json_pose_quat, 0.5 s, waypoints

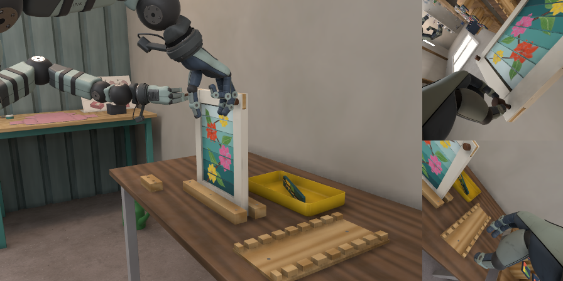R 502 -320 333, 0 0 -100, 100 0 0, 40, tips 13 13 104, 20 65 106, 5 66 105, -8 34 55. L 659 114 317, 100 0 0, 0 100 1, 5, tips 13 -27 104, 13 -52 105, 5 -38 52, -8 -36 47. Base. Camera 174 -912 422, 47 86 -21, 87 -49 -3
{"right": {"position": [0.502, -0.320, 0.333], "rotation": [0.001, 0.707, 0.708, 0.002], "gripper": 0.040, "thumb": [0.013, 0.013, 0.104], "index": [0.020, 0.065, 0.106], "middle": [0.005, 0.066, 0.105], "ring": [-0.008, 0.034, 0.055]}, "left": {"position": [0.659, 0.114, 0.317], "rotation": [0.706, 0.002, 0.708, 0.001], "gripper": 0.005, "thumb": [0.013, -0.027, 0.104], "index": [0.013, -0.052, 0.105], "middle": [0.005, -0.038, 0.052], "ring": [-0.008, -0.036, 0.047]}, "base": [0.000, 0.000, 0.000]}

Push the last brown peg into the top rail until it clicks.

{"right": {"thumb": [0.013, 0.012, 0.104], "index": [0.020, 0.066, 0.106], "middle": [0.005, 0.066, 0.106]}, "left": {"position": [0.667, 0.114, 0.318], "gripper": 0.000, "thumb": [0.013, -0.039, 0.100], "index": [0.015, -0.039, 0.101]}}
